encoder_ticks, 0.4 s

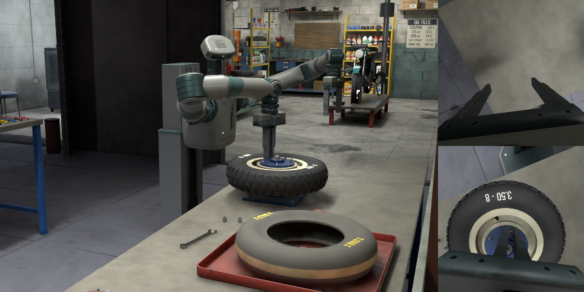R joints 129 63 -118 130 -72 86 90, 440 -331 912, 0 0 -100, 47 88 0, 13. L joints 113 47 -89 104 -69 103 -134, 554 258 1015, 0 -1 -100, -24 -97 1, 114. Torso joints 545. Base. Camera 1076 -2225 1354, -40 89 -20, 91 41 0
3521,2769,707,3523,1227,3026,3068,13,3336,2577,1039,3233,1258,3220,525,114,545,0,0,2048

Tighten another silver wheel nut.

3536,2765,690,3522,1231,3018,3128,0,3337,2577,1040,3233,1258,3221,525,114,544,0,0,2048
